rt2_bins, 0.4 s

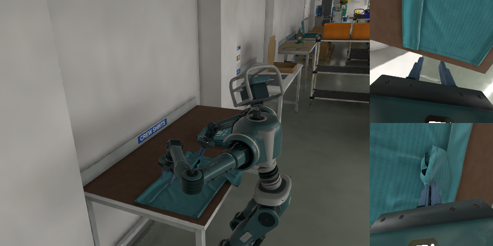R 439 -179 870, 33 38 -86, 80 37 47, 3. L 405 300 973, 26 0 -96, -96 3 -26, 40. Base. Camera -334 1490 1829, 43 -83 -37, -89 -44 -5

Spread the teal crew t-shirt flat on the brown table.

0 120 125 117 135 108 132 241 128 128 128 128 128 128 163 128 128 128
